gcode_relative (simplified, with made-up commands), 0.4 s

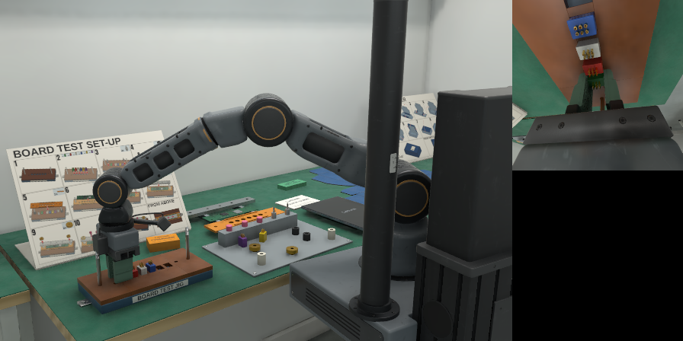R 324 526 845, 0 0 -100, -99 -16 0, 21. Base. Camera -693 756 1322, 85 -47 -25, -48 -88 -1

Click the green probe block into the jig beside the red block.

G91 G1 X0.2 Y0.0 Z6.3 A0.0 B0.0 C0.0 S9.8
